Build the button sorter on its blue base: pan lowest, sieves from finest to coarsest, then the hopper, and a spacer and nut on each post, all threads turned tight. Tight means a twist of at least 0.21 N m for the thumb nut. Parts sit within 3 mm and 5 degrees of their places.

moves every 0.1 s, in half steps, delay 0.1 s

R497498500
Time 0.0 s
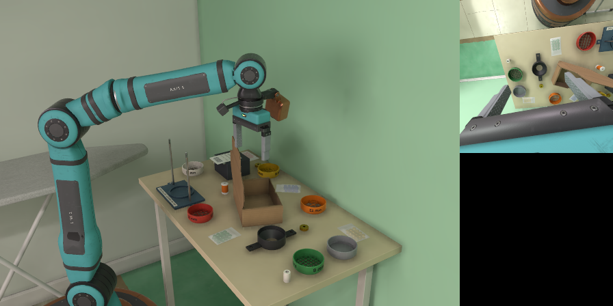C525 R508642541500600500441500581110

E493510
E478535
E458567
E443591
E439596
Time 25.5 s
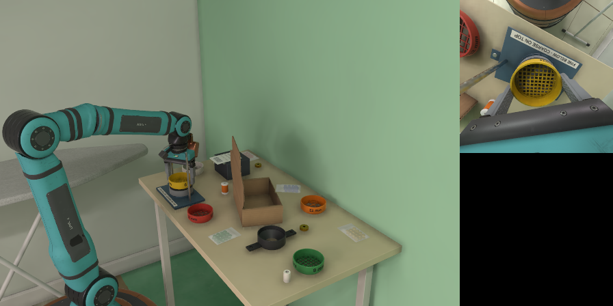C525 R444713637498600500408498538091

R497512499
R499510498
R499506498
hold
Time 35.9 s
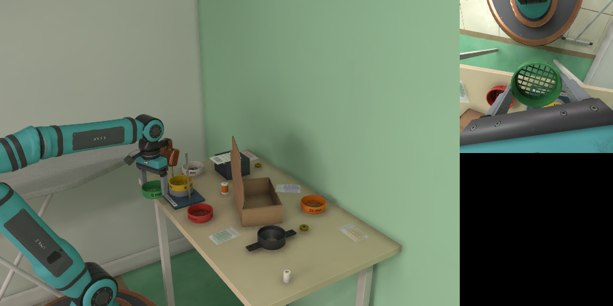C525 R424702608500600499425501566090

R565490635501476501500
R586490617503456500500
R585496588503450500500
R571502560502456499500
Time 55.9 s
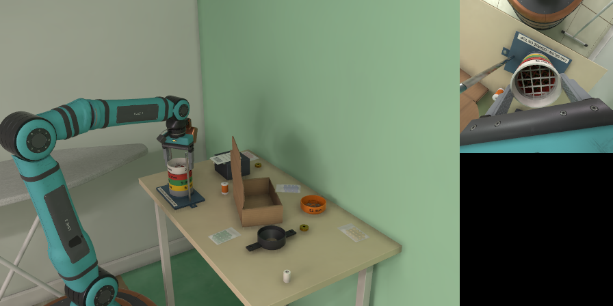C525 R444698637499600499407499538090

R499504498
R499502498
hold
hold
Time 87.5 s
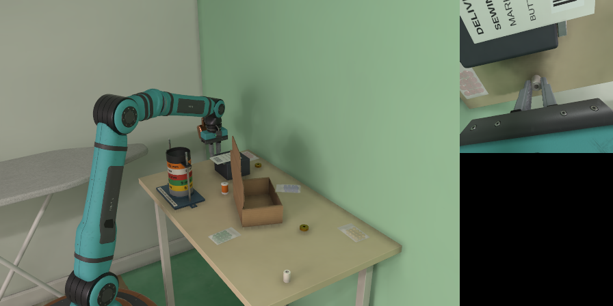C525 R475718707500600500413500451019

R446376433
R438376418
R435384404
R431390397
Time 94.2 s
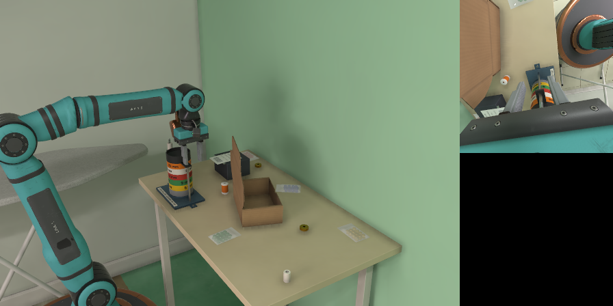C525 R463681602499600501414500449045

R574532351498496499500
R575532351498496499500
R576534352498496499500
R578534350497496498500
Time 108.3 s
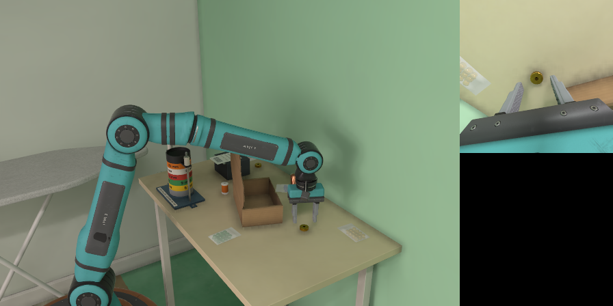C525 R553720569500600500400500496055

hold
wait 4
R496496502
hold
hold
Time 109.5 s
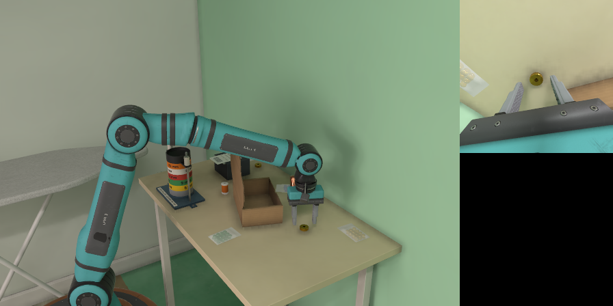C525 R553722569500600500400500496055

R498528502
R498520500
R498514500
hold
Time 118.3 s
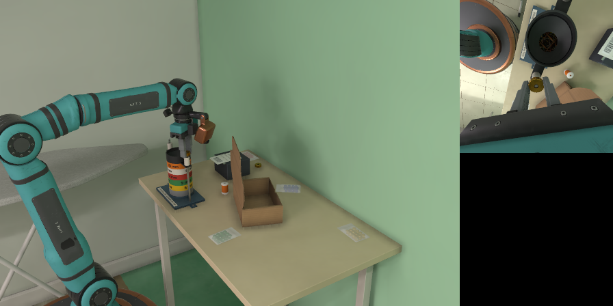C525 R453677620500600501564500577027

R499500499499630501500
R498500499499630502500
R499500497500630500500
R498500498500630500500
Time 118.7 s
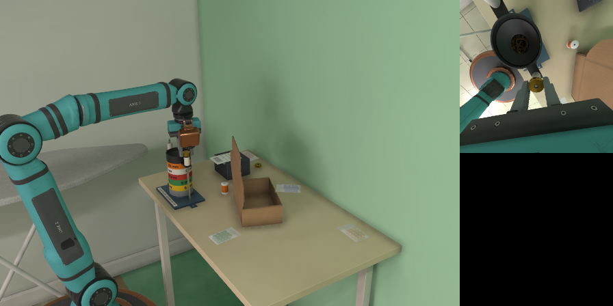C525 R453677620500600500600500507027

R498500498500618500500
R498500499500594500500
R497500499500562500510
hold
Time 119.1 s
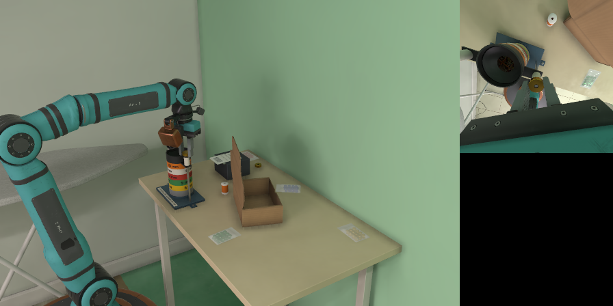C525 R453677620500600500582500442027

R499500498498510501500
hold
R499498498500500500500
hold
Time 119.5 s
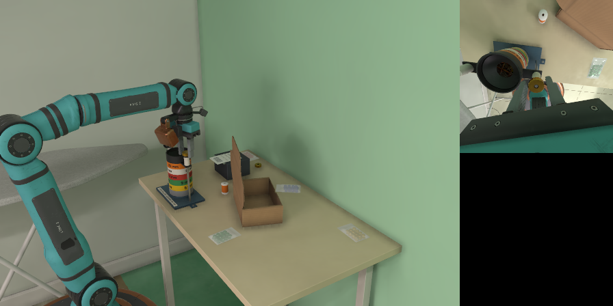C525 R453678620500600499576500436037

hold
hold
hold
R499498498500456500500
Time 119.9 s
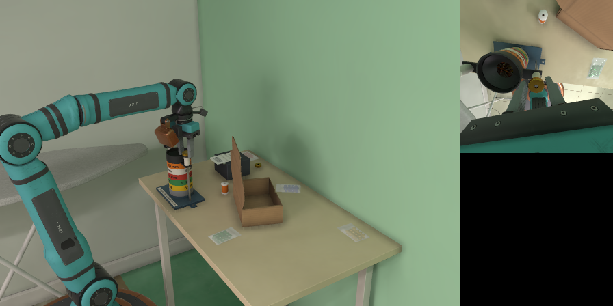C525 R453678620500600500576500436037

R499498498500410500500
R499498498500376500500
R499498498500370500500
R499498498500370500500
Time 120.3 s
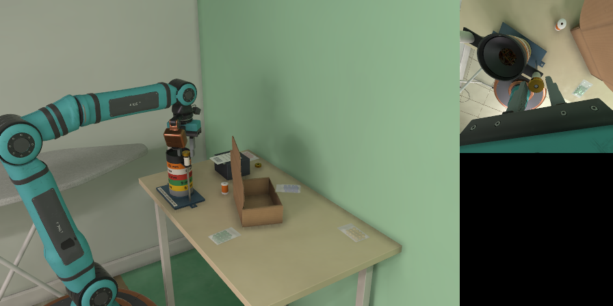C525 R453678620500600500600500493037

R500498498500370500500
R498498500500370500500
R498498499500370500500
R498498499500370500500
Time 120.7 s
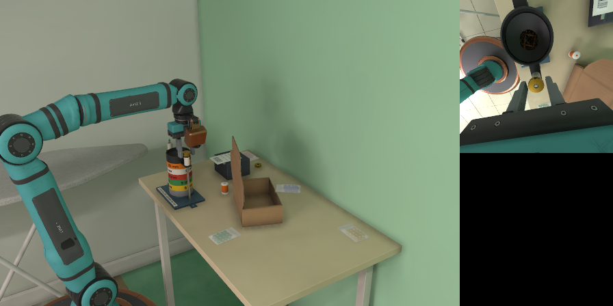C525 R453678620500600500574500567037

R499498499501370499500
R500498500502370499500
R497496499502370499500
R498498500500370500500
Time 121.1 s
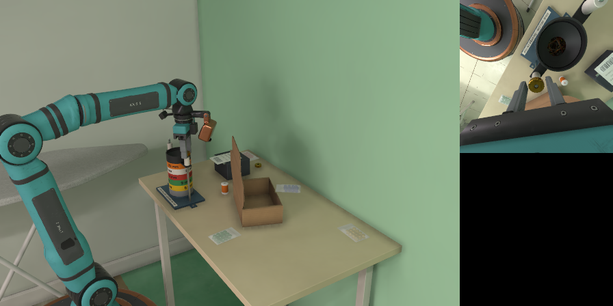C525 R453678620500600500502500600037

R498498498500370500500
R498498500500370500500
R498498499500372500500
R498498499500372500500
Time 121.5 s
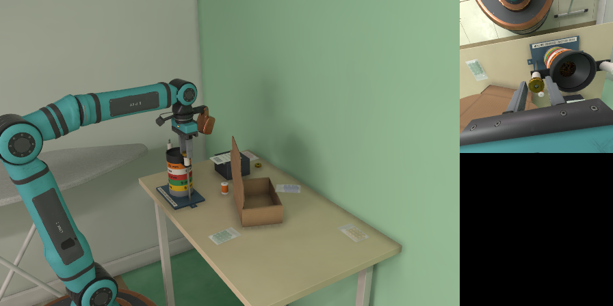C525 R453678620500600500430500571037

R499498499500370500500
R499498498500370500500
R499498498501370502500
R500498498500370502500
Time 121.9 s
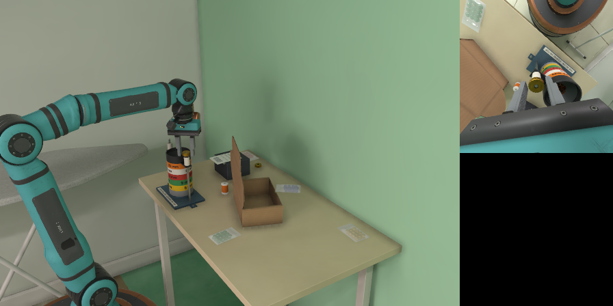C525 R453678620500600500400500499037

R498498498500370500500
R498498500500370500500
R498498499500370500500
R498498499500370500500
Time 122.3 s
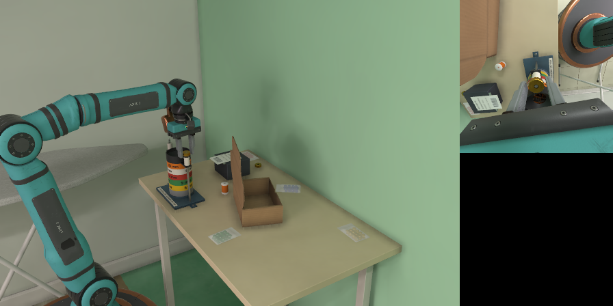C525 R453678620500600500432500427037

R499498499500370500500
R497498499500370500500
R499498498500370500500
R500498498500382500500
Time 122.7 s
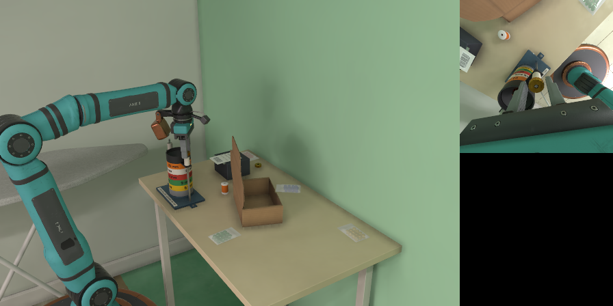C525 R453678620500600500506500400037

R498498498500408500500
R498498500500440500481
R498498499500470500500
hold
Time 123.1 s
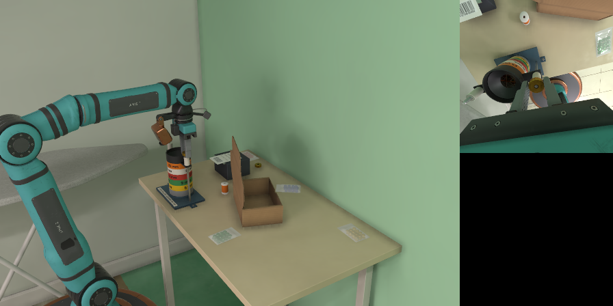C525 R453678620500600500549500413029

hold
hold
hold
R498498499500544500500
R498498499500590500500
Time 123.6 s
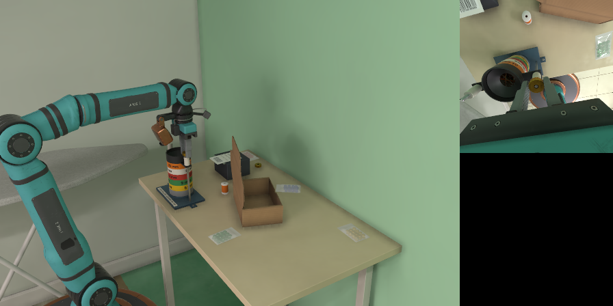C525 R453678620500600500545500411029

R498498499500624500500
R498498499500628500500
R498498498500630500500
R500498498500630500500
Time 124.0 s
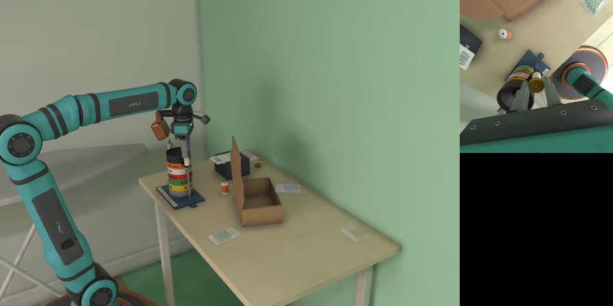C525 R453678620500600500470500405029

R499498498500630500500
R499498498500630500500
R499498498500630500500
R498498499500630500500
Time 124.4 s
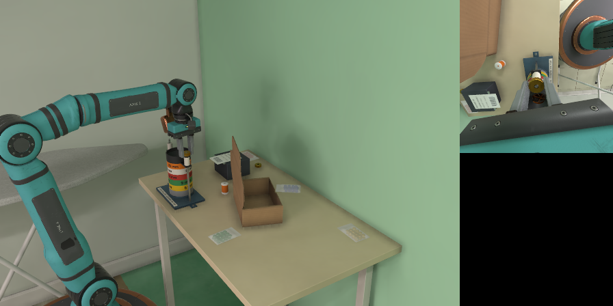C525 R453678620500600500410500456029

R498498499500630500500
R498498500500630500500
R498498500500630500500
R500498498500630500500
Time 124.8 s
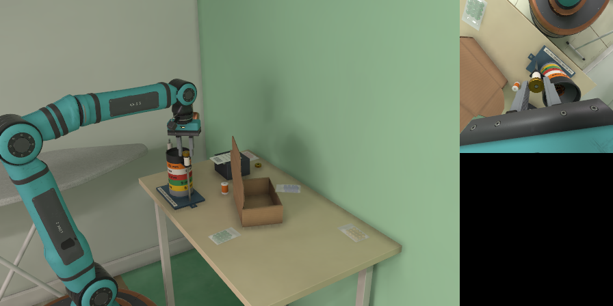C525 R453678620500600500406500535029

R499498498500630500500
R499498498500630500500
R499498499500630500500
R498498499501630498500
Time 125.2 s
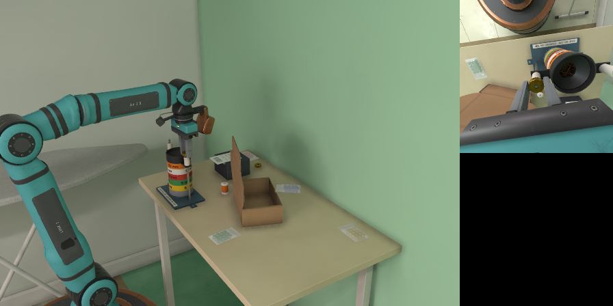C525 R453678620500600500460500592029

R498498499501630498500
R500498500500630500500
R500498498500630500500
R500498498500630500500
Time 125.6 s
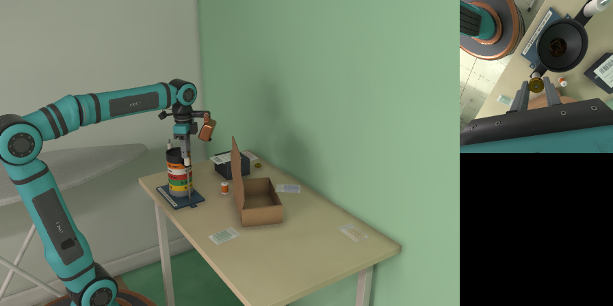C525 R453678620500600500539500592029

R499498498500630500500
R499498498500630500500
R499498499500630500500
R498498499500630500500
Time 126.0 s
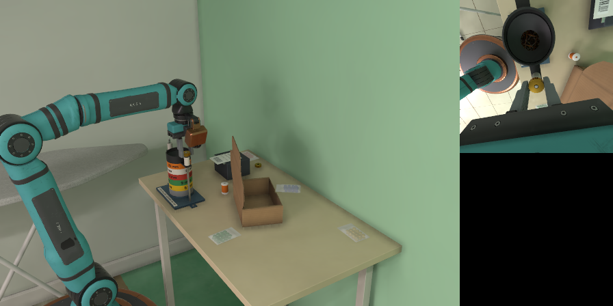C525 R453678620500600500593500536029

R498498499500630500500
R498498498500630500500
R500498498500618500500
R500498498500594500500
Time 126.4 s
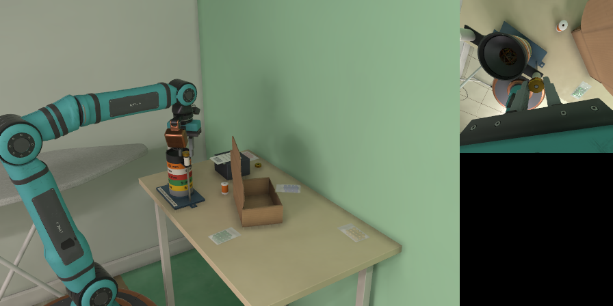C525 R453678620500600500591500459029

R499498498500562500510
R499498498500530500508
hold
hold
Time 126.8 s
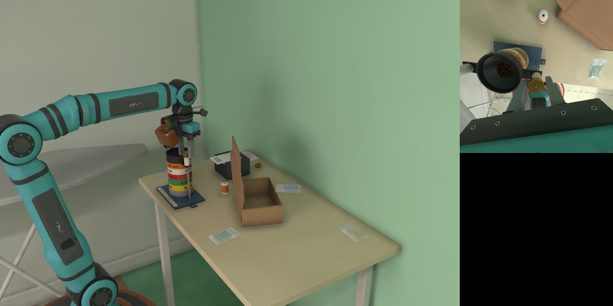C525 R453678620500600500576500435037

R499498498500500500500
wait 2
R497498500500456500500
R497498500500410500500
R499498498500376500500
R499498498500370500500
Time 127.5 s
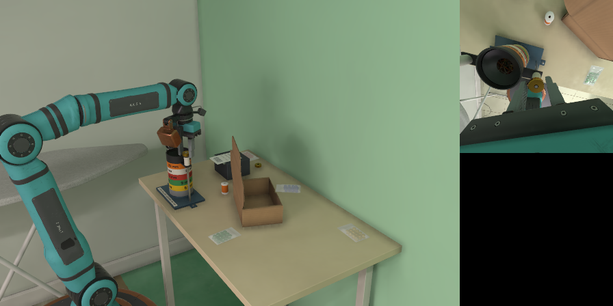C525 R453678620500600500593500463037

R499498498500370500500
R498498500500370500500
R498498500500370498500
R498498499501370498500
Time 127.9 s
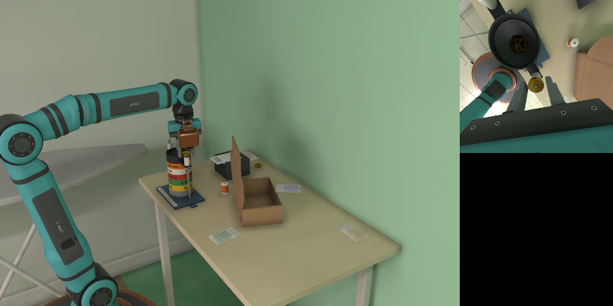C525 R453678620499600500591501542037

R498498499501370498500
R499498499500370500500
R499498498500370500500
R499498498500370500500
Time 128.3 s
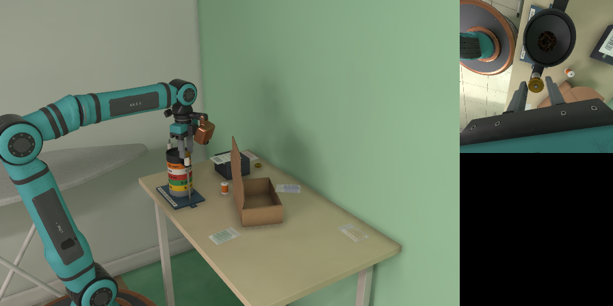C525 R453678620500600500532500595037

R498498499500370500500
R498498498500370500500
R498498498500370500500
R499498497502370501500
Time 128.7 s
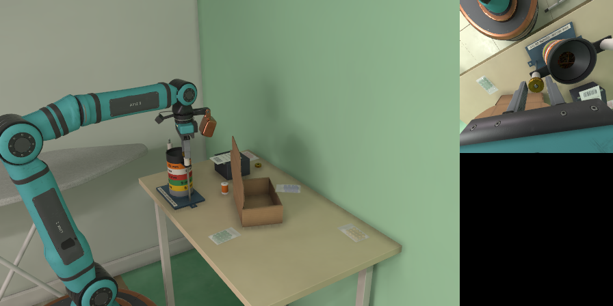C525 R453678620500600499454501589037

R498498499502370501500
R499498499500370500500
R497498499500370500500
R497498499500370500500
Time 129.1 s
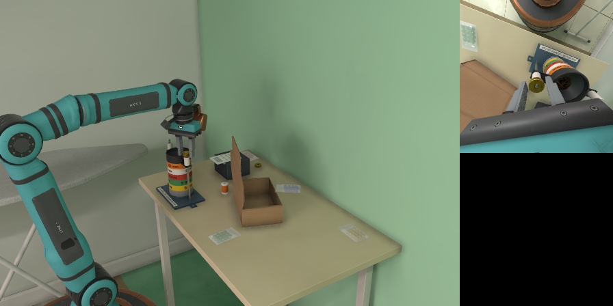C525 R453678620500600500404500528037

R498498498500370500500
R500498498500370500500
R500498500500372500500
R500498500499372502500
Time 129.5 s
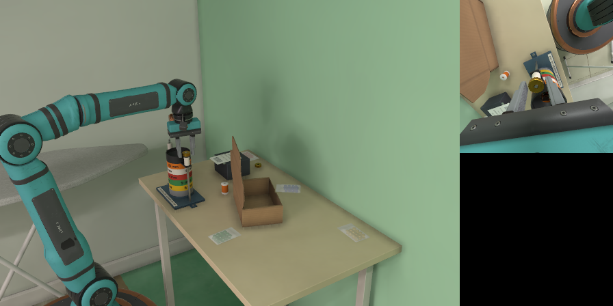C525 R453678620500600500413500450037

R498498499500370500500
R499498499500370500500
R499498498500370500500
R497498499500370500500
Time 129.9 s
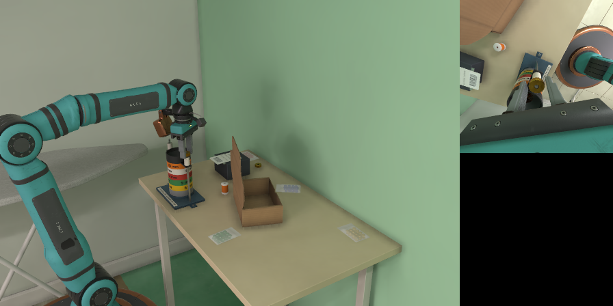C525 R453678620500600500476500403037

R498498498500382500500
R498498498500406500500
R498498500498440500481
R500498500498470499500
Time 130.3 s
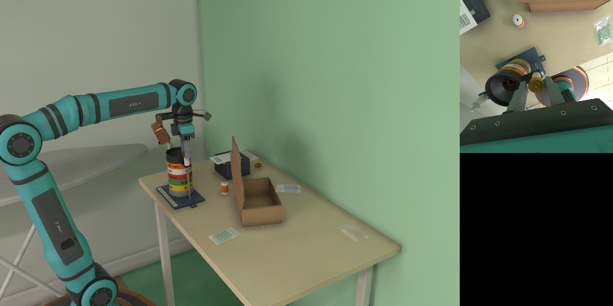C525 R453678620500600500542500409037

R498498499
R498498499500498500500
hold
hold
R498498499500546500500
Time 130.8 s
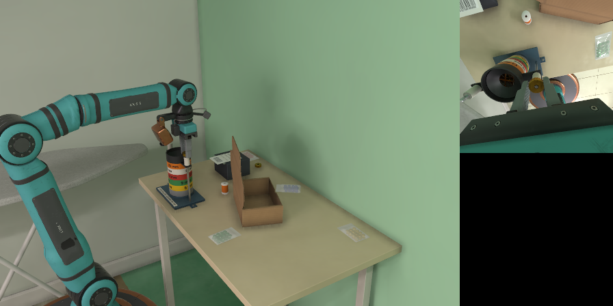C525 R453678620500600500550500413028

R498498499500590500500
R498498499500624500500
R498498499500628500500
R498498498502630500500
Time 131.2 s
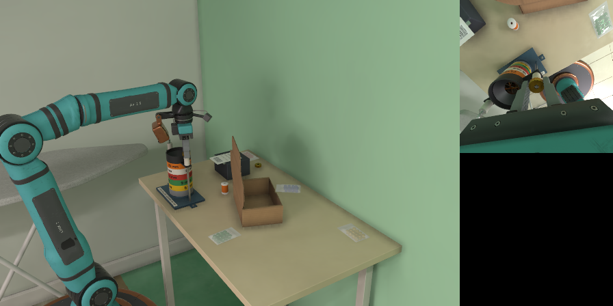C525 R453678620500600500499500400028

R498498498502630500500
R497498499500630500500
R497498499500630500500
R499498498500630500500
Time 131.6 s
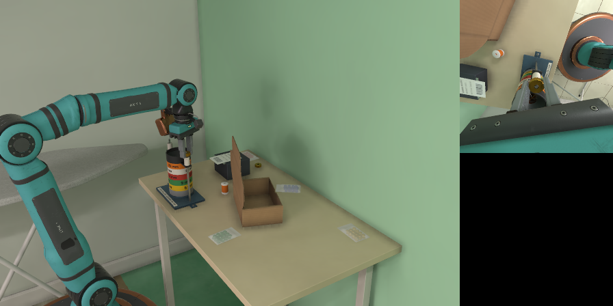C525 R453678620500600500427499431028

R498498499501630498500
R498498499501630498500
R498498500500630498500
R500498500500630500500
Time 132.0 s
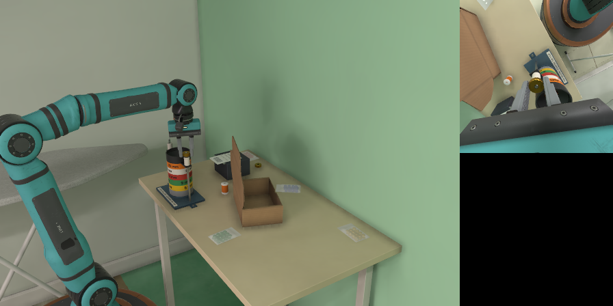C525 R453678620500600500400500505028

R500498500500630500500
R500498500500630500500
R500498500500630500500
R499498499500630500500
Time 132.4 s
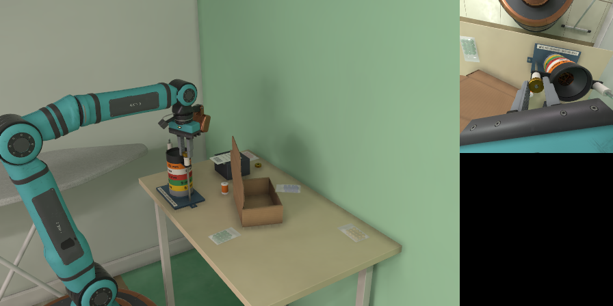C525 R453678620500600500435500576027

R498498499500630500500
R500498500500630500500
R500498500500630500500
R500498498500630500500
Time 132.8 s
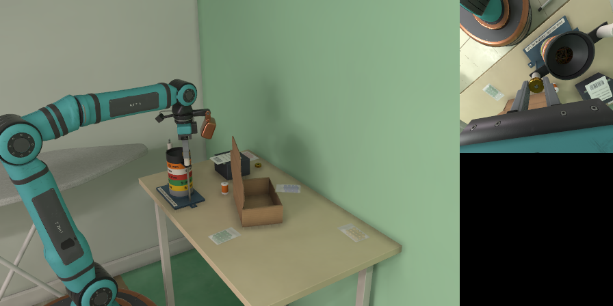C525 R453678620500600500509500600027

R500498498500630500500
R499498498498630501500
R499498498498630501500
R499498499500630500500
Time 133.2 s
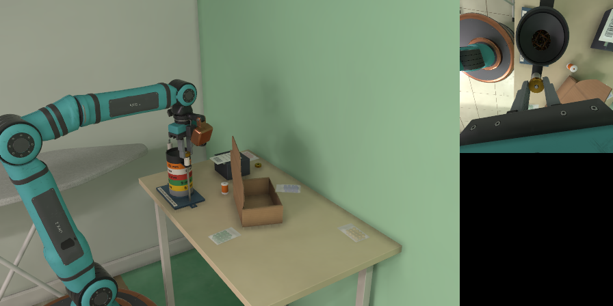C525 R453678620500600500578500562027

R498498499500630500500
R499498497500630500500
R498498498500630500500
R500498498500618500500
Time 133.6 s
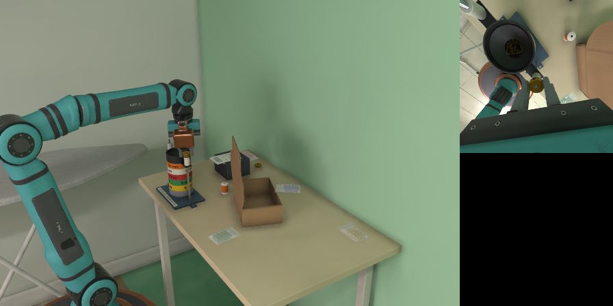C525 R453678620500600500599500486027

R500498498500594500500
R499498498500562500510
hold
hold
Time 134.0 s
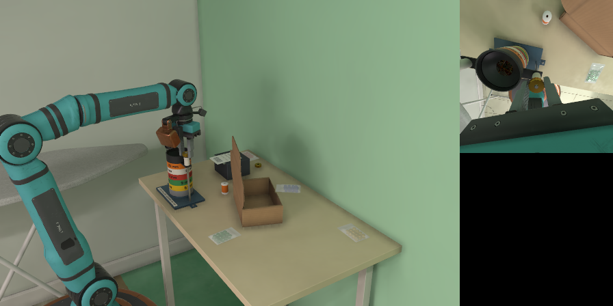C525 R453678620500600500578500437037

hold
R499498498500500500500
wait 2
R497498500500456500500
R497498500500410500500
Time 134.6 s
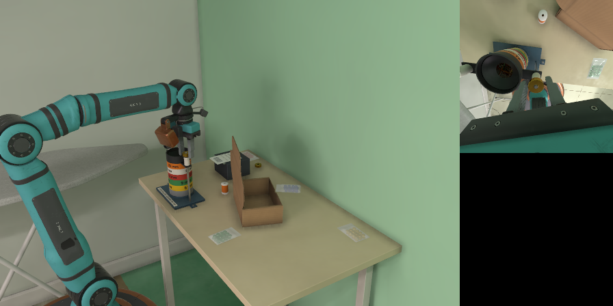C525 R453678620500600500580500440037

R497498500500376500500
R499498498500370500500
R499498498500370500500
R498498498500370500500
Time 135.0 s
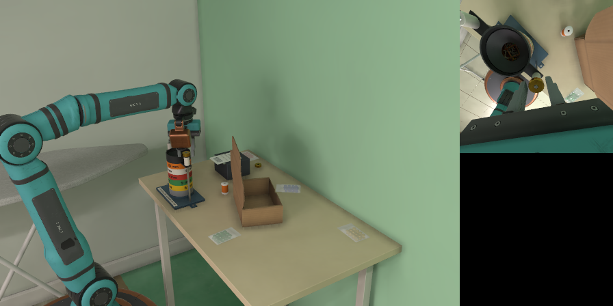C525 R453678620500600500599500513037

R498498500500370500500
R498498499500370500500
R498498499500370500500
R499498499500370500500
